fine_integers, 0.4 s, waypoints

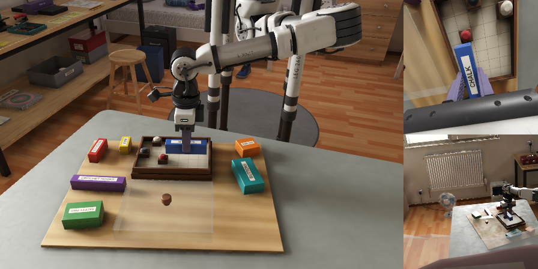R 641 -119 98, 1 0 -100, -98 -21 -1, 26. Base. Camera 1329 92 613, -80 -20 -56, -24 97 1
64142,-11882,9773,-24371,19667,-92,2587,0,0,0

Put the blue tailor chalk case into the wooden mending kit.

63899,-11895,9200,-24518,19587,-104,1524,4,0,0
